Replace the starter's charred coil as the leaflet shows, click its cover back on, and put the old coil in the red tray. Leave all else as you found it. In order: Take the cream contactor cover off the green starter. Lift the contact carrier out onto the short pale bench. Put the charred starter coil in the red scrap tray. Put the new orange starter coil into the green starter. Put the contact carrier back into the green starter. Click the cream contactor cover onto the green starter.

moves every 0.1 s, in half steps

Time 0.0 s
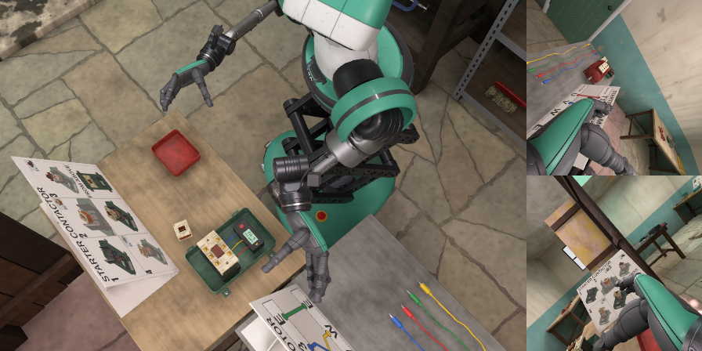C566 R443800435509510401401487490096t515488623i521606624m504606625r487607622l472604602e510828550 L510749304454509412418457538096t515512623i521394624m504394625r488393622l472396602e512817378

hold
B499499504
B497496515
B494491531
R502498502 B492487546
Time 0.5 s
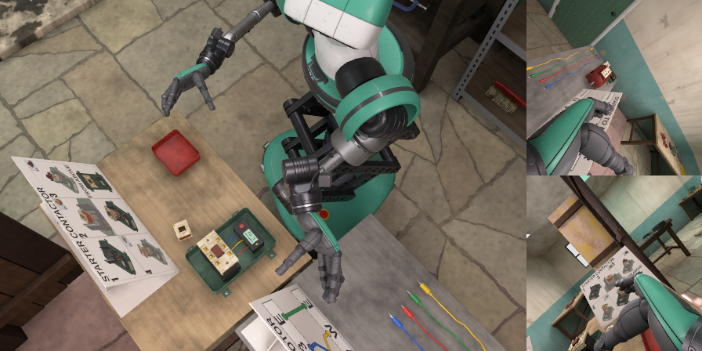C566 R446800430514510402402487484096t515488623i521606624m504606625r487607622l472604602e507828550 L520749304459510409416457533096t515512623i521394624m504394625r488393622l472396602e516817378

B490483558
B488480568
B487478575
B487478578
B487478577
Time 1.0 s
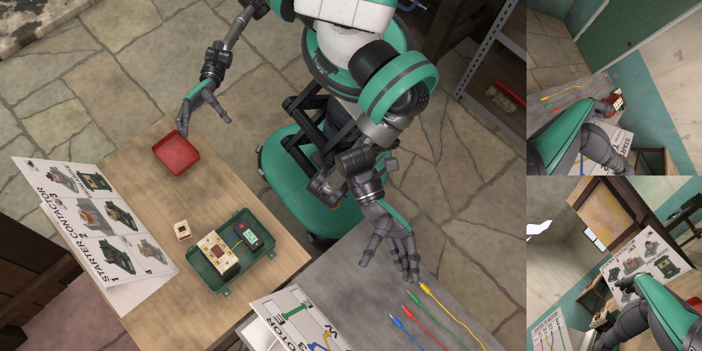C566 R458800416538510408409486461096t515488623i521606624m504606625r487607622l472604602e489828547 L561749312483509402411457512096t515512623i521394624m504394625r488393622l472396602e538817382

B488479573
B489481565
B491485554
B493489540
B495493524
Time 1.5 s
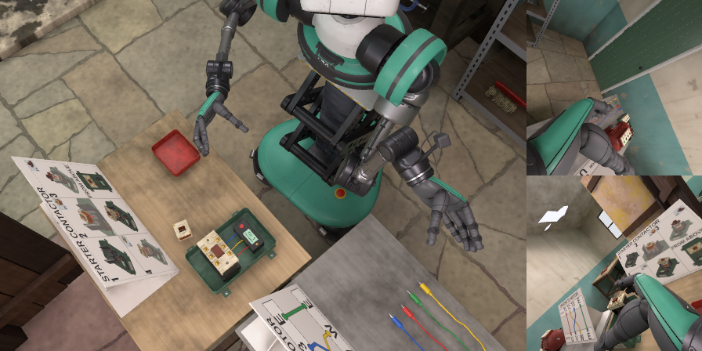C566 R470800407555510417418486444096t515488623i521606624m504606625r487607622l472604602e474828540 L591749325501509400410457495096t515512623i521394624m504394625r488393622l472396602e556817390

hold
hold
hold
hold
hold
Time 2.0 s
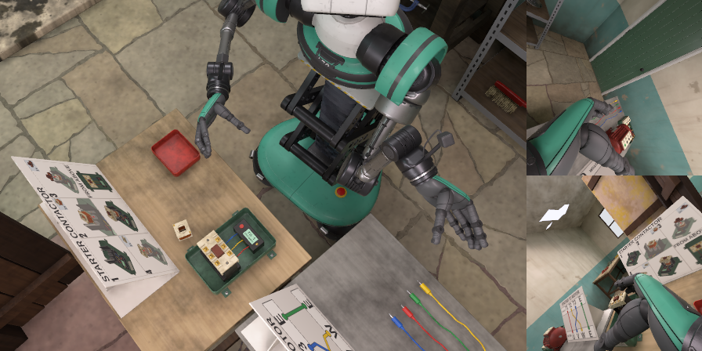C566 R471800407556510417419487444096t515488623i521606624m504606625r487607622l472604602e473828540 L592749325502509400410457494096t515512623i521394624m504394625r488393622l472396602e558817391

Li501500500r500516501l500505502
Li502500500m501500500r500544493l502529507
Li502500500m502500500r502562465l506558491
Lr503549448l507559464
Lr502520457l505534455
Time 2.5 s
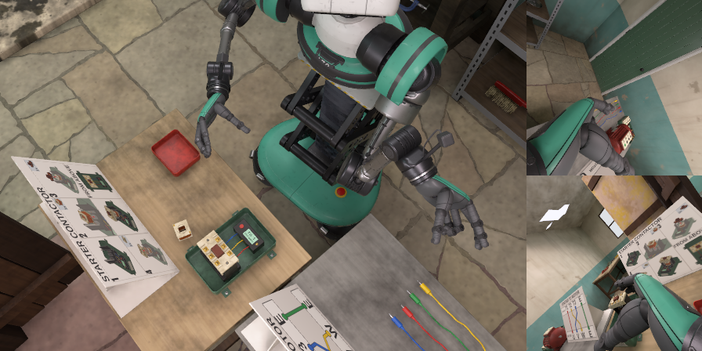C566 R470800407555510417418487444096t515488623i521606624m504606625r487607622l472604602e473828540 L592749325502509400410457494096t515512623i523394624m506394625r490460580l479460583e558817391

Li501500500r501504480l501508466
hold
Rt500501501i500499501m500498500r500498500l500499501 L500500500t500499500i500505501m500502500r500501495l500499495
R499502490504500502500t500507501i500493501m500493500r500493500l500495503 L488508500t500493501i500510501m500507500
R499504478509500505500t500511501i500488501m500488500r500488500l500492504 L474518501500502498500t500489501i500514501m500512500
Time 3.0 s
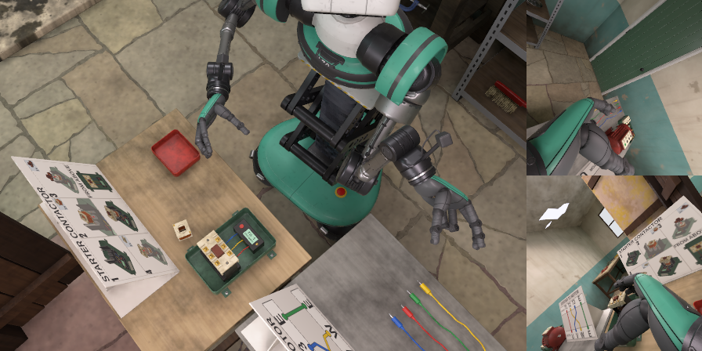C566 R470800406555512418419487443094t515492624i521601625m504602625r488602622l472601604e473828539 L591750326502509400410457494093t515508624i524402626m506398625r490460566l478461560e557817391

R496506455517500510500t500514501i500486501m500488500r500488500l500492504 L448534499500504498500t500485501i500512500m500512500
R494512437526500515500t500506500i500495500m500490500r500490500l501492504 L424550498500506498500t500487500i500511500m500512500e521544539
R494514421532500520500t500505500i500496500m500495500r500495500l500498501 L406562496501508496500t500487500i500511500m500512500e531550542
R492516416533500522500t500507500i500497500m500498500l500496501 L404566496501508496500t500486500i500512500m500512500e522546547
R493516414535500523500t500502500i500500499m500499500 L402568498501508496500t500486500i500512500m500512500e505538553
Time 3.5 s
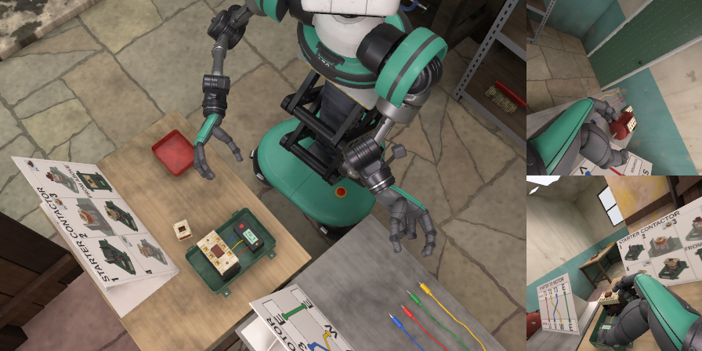C566 R469805389552538424421489440070t515505624i521589626m504590625r488590622l472591608e465829519 L570764325497509400409460499053t515487624i524421626m506418625r490460566l478461560e561827401

R493516414536500521500i500499500 L401566500499508496500t500490500i500505500m500512500e513530544
R493516412536500521500t500498500 L401566504499510496500t500498500i500505500m500505500e527526528
R495516413533500522500 L406568506501510496500t500498500m500504500e523522525
R495516413533500522500 L425560507501516492500t500496499i500504499m500503499l501500499e521522529
R493516412535500523500 L447544507500524488500t500501500i500501500m500501500l501500500e538522521
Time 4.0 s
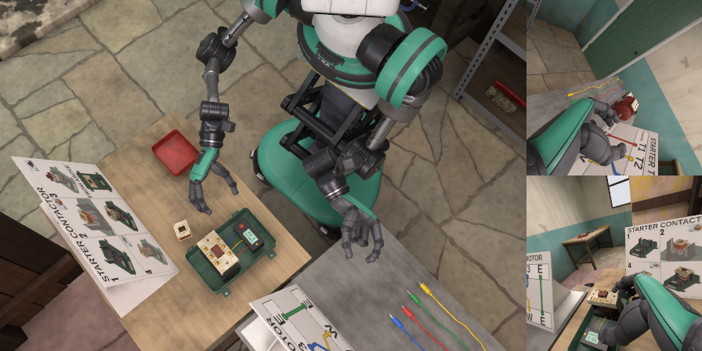C566 R467810367544567440423494437070t515504624i521589626m504590625r488590622l473588610e459821491 L547779326488509401407465508036t515479624i524429625m506428625r490460566l479461560e565834410

R493518410535500523500 L465528506500532486500t500497500i500502500m500502500e567518498
R497518411535500523500e501416395 L477520505500536484500t501488498i499506499m500506499r500499498l500500498e589512481
R497518413533502522500e500402401 L481518504500538482500t500499500i500499500m501500500r500499500l500501500e586510487
R494516417531502522500e510394406 L481518504499538480500e574512501
R494514435524502517500e520414424 L479518503499538480500r500500501l500500501e559512515
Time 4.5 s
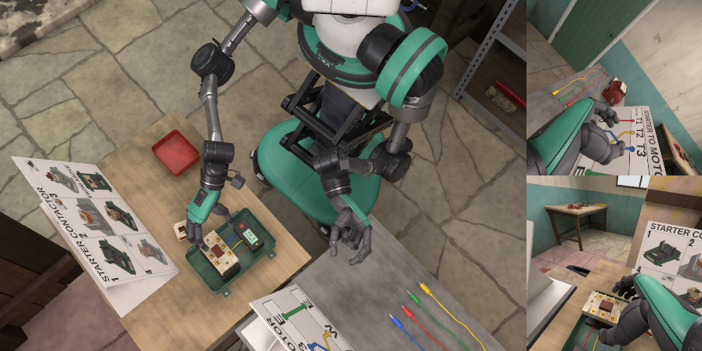C566 R465816346530588464424499436070t515504624i521589626m504590625r488590622l473588610e460799464 L540785327460512409409479537034t515477624i523429625m507428625r490459566l479461559e583837409

R493508457517500512500e523440448 L481518506498538482500e549512524
R497504479509502505500e513466473 L481518506498538482500
R499500492e503478488 L481516506498538482500
R498500498 L481516506498536482500
R498500498500500502500 L481516506498536482500
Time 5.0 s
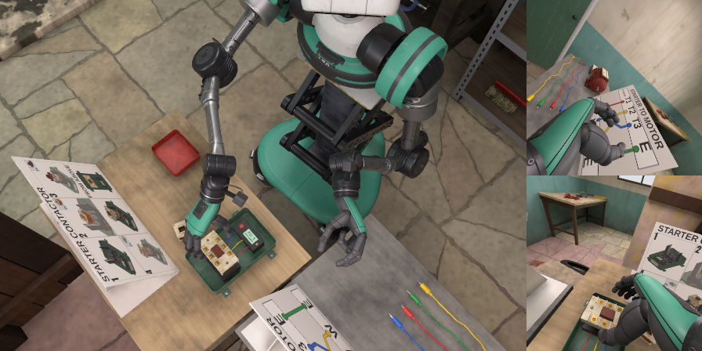C566 R464816342526591469423500436070t515504624i521589626m504590625r488590622l473588610e463790457 L534790329436519426424494564036t515478624i524428625m507428625r490460566l478461560e597838413

R500500500 L481518506499536480500
L481518504501538480500
L479518505500538482500
L479518505498538482500e558478485
L479518505498536482500e559472481
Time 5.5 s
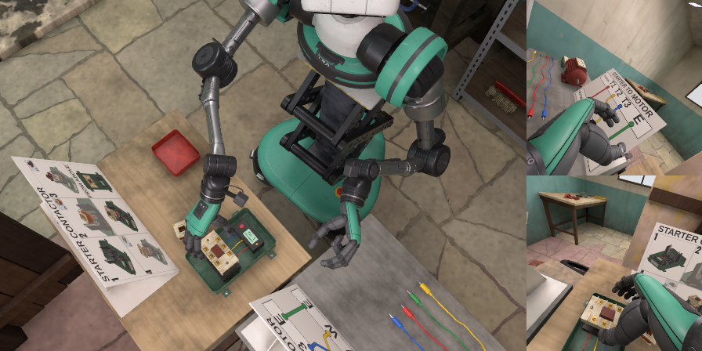C566 R464817342526592469423500436070t515504624i521589626m504590625r488590622l473588610e463790457 L528795331420531449448506585036t515478624i524428625m507428625r490460566l478461560e611835412

L481518504498536482500e557468477
L479516503500538482500
L479518503498538482500
L479516503498536482500
L477518505498536482500
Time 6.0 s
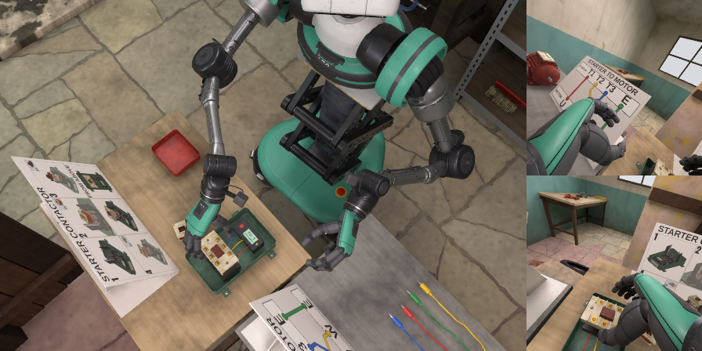C566 R464816342526591469423500436070t515504624i521589626m504590625r488590622l473588610e463790457 L522800333414544476479513597036t515478624i524428625m507428625r490460566l478461560e624826405

L477516505501536480500
L477518505499538480500e538438454
L477518503498538482500e532432452
L475518503498538482500
L475516505500536482500
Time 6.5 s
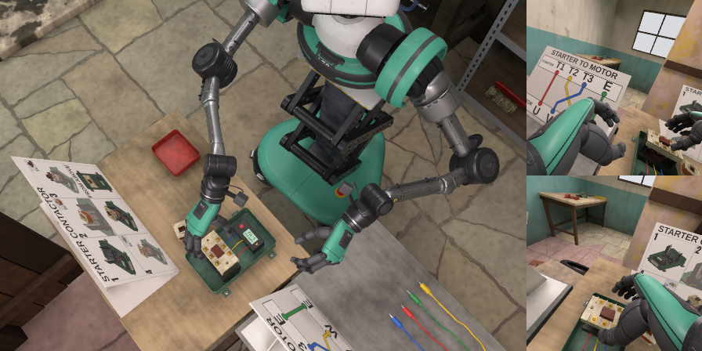C566 R464816342526591469423500436070t515504624i521589626m504590625r488590622l473588610e463790457 L516806336419558503514515598036t515478624i524428625m507428625r490460566l478461560e632811394

L475516505499536480500
L475518505499536480500
L475518503498536482500
L475518503500536482500
L473518503498538482500
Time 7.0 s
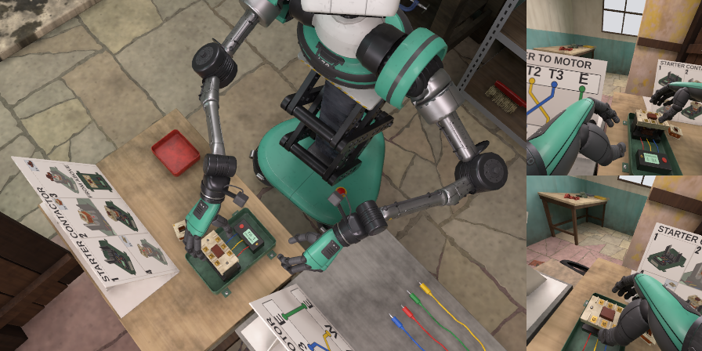C566 R464816342526592469423500436070t515504624i521589626m504590625r488590622l473588610e463790457 L510811338434571525546511588036t515478624i524428625m507428625r490460566l478461560e630799383

L473518505499538480500
L473518507498538482500
L473518507498536482500
L473518507498534482500
L477512507500528486500
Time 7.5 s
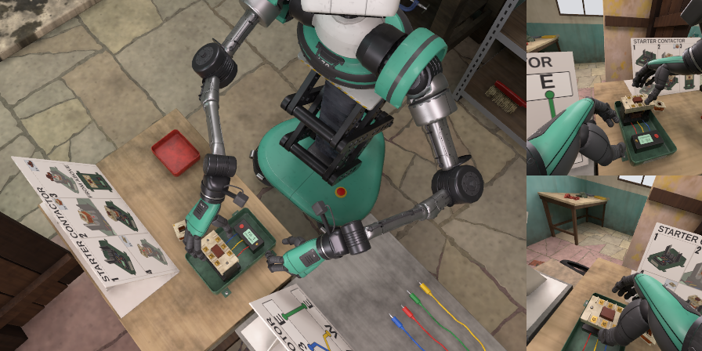C566 R464816342526592469423500436070t515504624i521589626m504590625r488590622l473588610e463790457 L504816340458580542572502569036t515478624i524428625m507428625r490460566l478461560e615802376

L485508504499518490500
L494504503499510496500
L498500502498504498500
hold
L500500500
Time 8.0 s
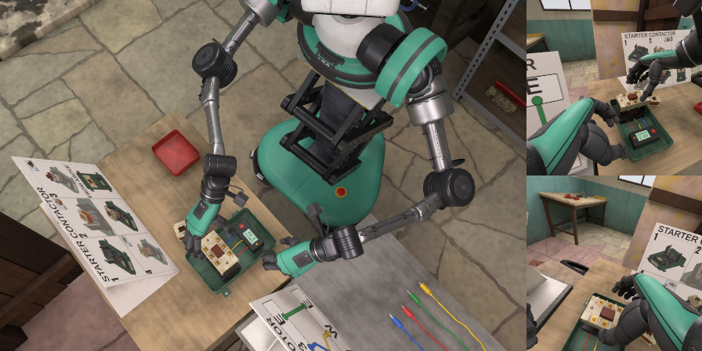C566 R464816342526591469423500436070t515504624i521589626m504590625r488590622l473588610e463790457 L502816340463582544577500564036t515478624i524428625m507428625r490460566l478461560e610802375

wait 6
R502498500 L502498500
hold
hold
hold
R502512496e500494500
R505526493e500490498
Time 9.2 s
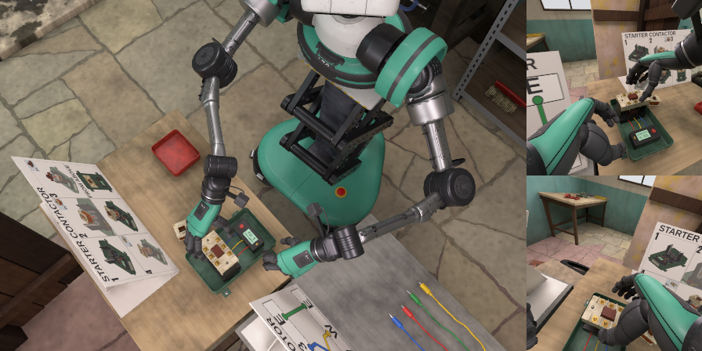C566 R465818342526591469423500436070t515504624i521589626m504590625r488590622l473588610e463790457 L503816340463582544576500564036t515478624i524428625m507428625r490460566l478461560e610802375

R505540495e498492500
R504546499e496500503
R500540500e498504504
R500528500
R500514500
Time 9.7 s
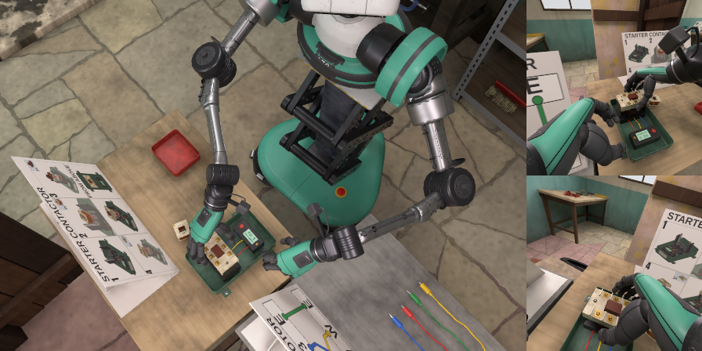C566 R465827341526591469423500436070t515504624i521589626m504590625r488590622l473588610e462789457 L503817340463582544576500564036t515478624i524428625m507428625r490460566l478461560e610802375

hold
hold
Rt500503500i500498500m500497500r500497500l499500500
Rt500508500i500492500m500492500r500492500l500495500
Rt500512500i500489500m500488500r500488500l500492499
Rt500501500i500498500m500497500r500494500l499504499
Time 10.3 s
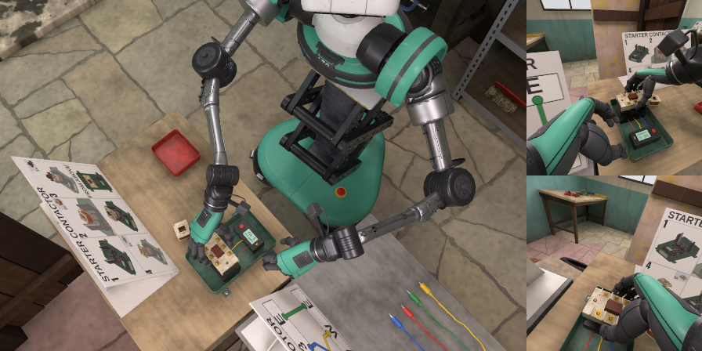C566 R465827341526591469423500436054t515513624i521582626m504582626r488582622l474582611e463790457 L503817340463582544576500564036t515478624i524428625m507428625r490460566l478461560e610802375

Rt500512499i500495499m500498499r500496500
Rt502529494i500486498m500494498r500496499l499503499
Rt504546484i499476495m500487497r500493499l500499500
Rt505547483i499474495m500486497r500492499
Rt505546483i499471494m500483497l500498500
R500492500t504542485i500473494r501492499l500498500
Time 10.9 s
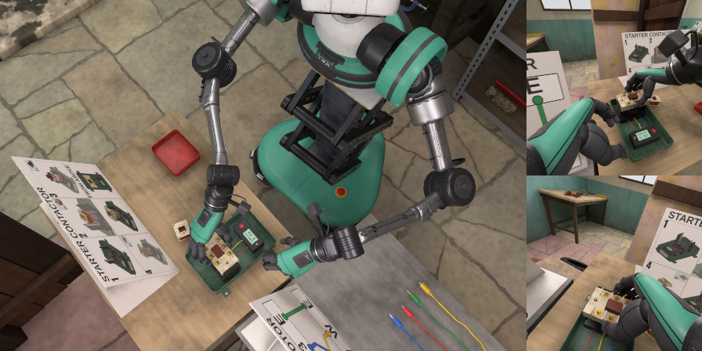C566 R466827341526591469423500436050t515517624i521581625m504582625r487582622l472586610e463790457 L503817340463582544576500564036t515478624i524428625m507428625r490460566l478461560e610802375

R500484500t503537488i500477496m501486497r501493499l500499500
R502476502t502530492i500482497m501489498r501496500
R502470502t501522495i500486498m501492498
R500464502t500516497i500489499m500493499r500498500
R499456504t500513498i500491499m500494499r500497500l500501500
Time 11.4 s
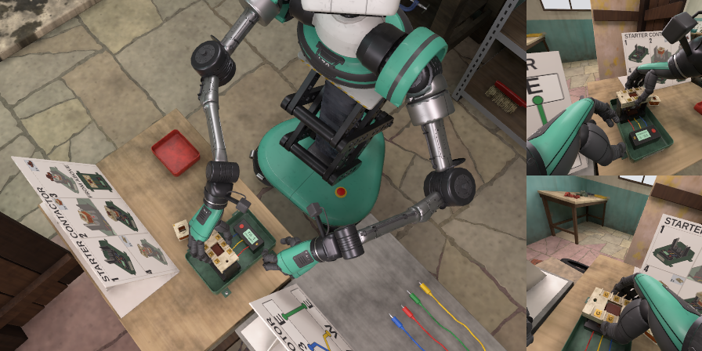C566 R466822341526591469423500436051t515515624i521581625m504581625r488581622l472585610e462787457 L503816340463582544576500564036t515478624i524428625m507428625r490460566l478461560e610802375

R496456514t500513498i499492499
R492466529t500518497i499490499
R488474547t501527495i499486499m500492499r500496499
R486482565t502534491i500482497m500490498r500495499l500499500 L498498502
R481492584t502535491i500481497m500489498 L486498502
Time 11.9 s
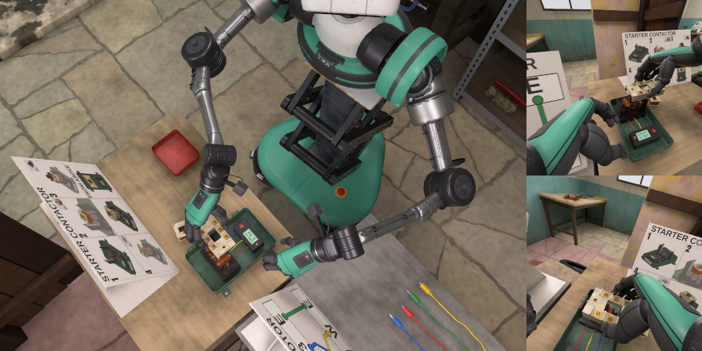C566 R464814350525591468423499436051t515515624i521580625m504581625r487580622l472586610e454786464 L503817340463582544576500564036t515478624i524428625m507428625r490460566l478461560e610802375

R475504598 L470498500498500498500
R475528602t502534491e450534592 L441498501495500495500
R476550596t501532492i500482497m501490498 L417496500493500495500
R481570586t501529493i500484497m501491498 L401498502491500493500
R482576574t501526495i500485498r501496500 L397496499491498493500
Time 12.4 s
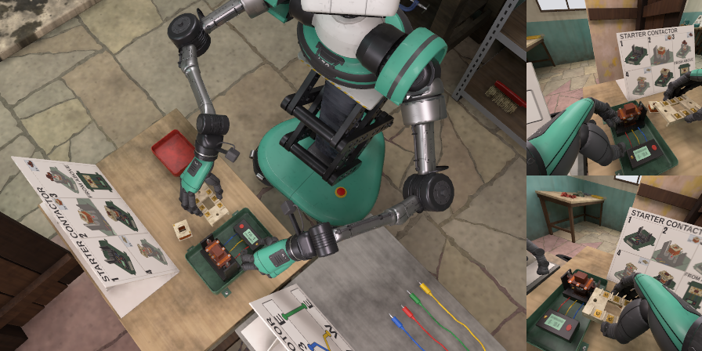C566 R458822373525591468423499436050t515515624i521580625m504580625r487580621l472585610e443794486 L487816340466585541577500564036t515478624i524428625m507428625r490460566l478461560e595803372

R489588557t500524495i500487498m500492498 L397496499491498493500
R491590539502500498500t500523496m500493499r500497500 L405496500491498495500
R497572520t500522496i499488499 L429498501493500495500
R499546508 L456498500494500497500
R500520502t501523496 L480498497
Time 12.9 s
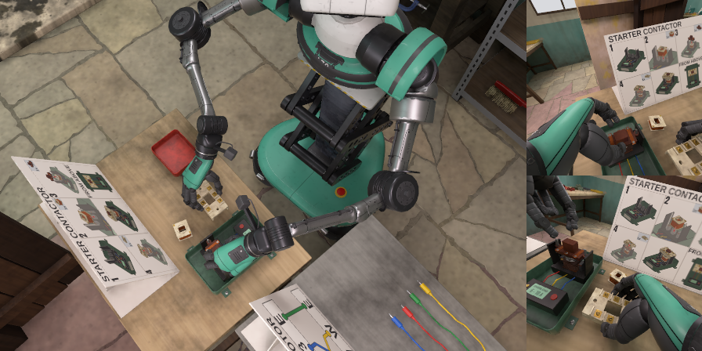C566 R456840382526591469423500436051t515514624i521580625m504580625r487580622l472585610e443800496 L468816340471589536577499564036t515478624i524428625m507428625r490460566l478461560e574799372

R502508500t501526495i500486498m500492499r500496499 L492500499498498500500
Rt501528494i500485498
R500500500
Rm501491498r501496500
hold
